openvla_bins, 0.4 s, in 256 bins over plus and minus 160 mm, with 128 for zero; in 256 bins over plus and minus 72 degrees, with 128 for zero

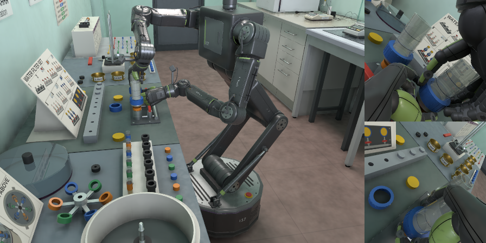R -219 -158 1403, -1 88 47, -50 -41 76, 51, tips 14 11 124, 21 78 126, 4 76 126, -12 67 122, -27 69 109. L -213 -130 1412, -88 -2 48, 44 -43 79, 28, tips 15 -19 124, 15 -79 125, 6 -45 63, -10 -43 56, -22 -42 51. Base. Camera 1409, 1 -88 -47

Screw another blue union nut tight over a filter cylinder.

128 128 128 128 128 128 169 126 106 130 128 144 130 128 143 130 128 138 128 128 139 128 128 128 128 128 128 128 34 128 128 128 128 128 128 128 128 128 128 128 128 128 128 128 128 128 128
